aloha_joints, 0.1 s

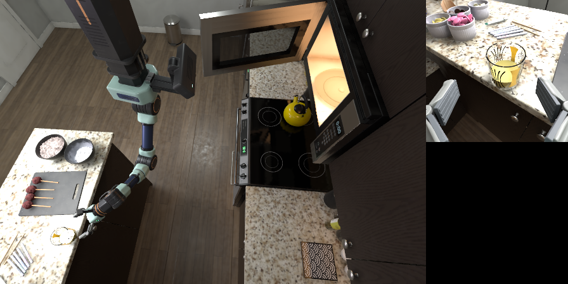R joints 89 30 99 -44 -72 -145, -140 -631 1240, -64 -69 -33, -73 68 0, 96. Torso joints 478. Base. Camera 500 -544 2277, -12 44 -89, 97 26 0
[1.551, 0.532, 1.724, -0.761, -1.249, -2.538, 1.00, 0.478, 0.000, 0.000, 0.000]

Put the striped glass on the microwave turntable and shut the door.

[1.596, 0.563, 1.674, -0.728, -1.226, -2.550, 1.00, 0.478, 0.000, 0.000, 0.000]
